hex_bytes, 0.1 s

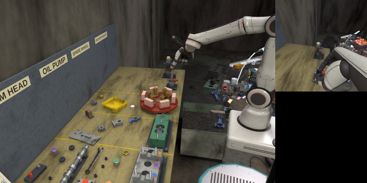R 227 527 1398, -47 86 19, 38 1 93, 8, tips 22 46 176, 22 87 178, 10 63 89, -14 61 79, -31 60 72. Camera 737, -2 46 89, 100 4 0

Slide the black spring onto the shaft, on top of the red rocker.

7D18A17CB800800800FFF800800800800800800800800800800800800800800800
